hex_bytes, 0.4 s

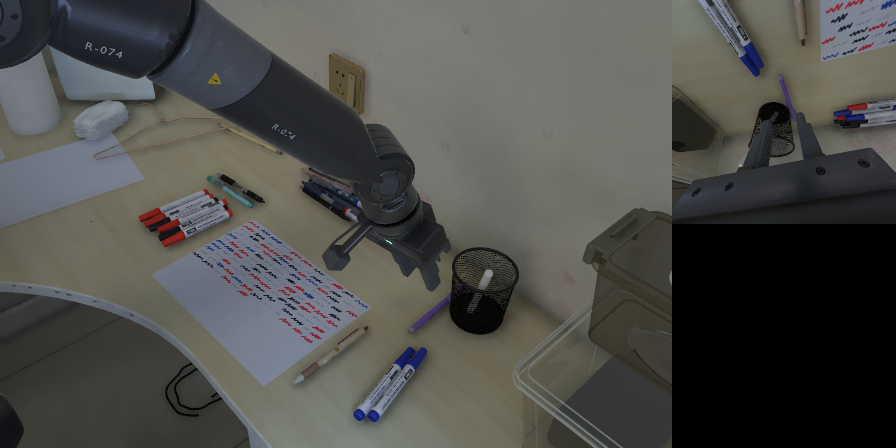R 113 595 610, 32 93 18, -67 9 73, 34. Camera 1457, 0 64 77, 100 0 0

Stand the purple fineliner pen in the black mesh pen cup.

8E47EC99F7029ED7EDB0D
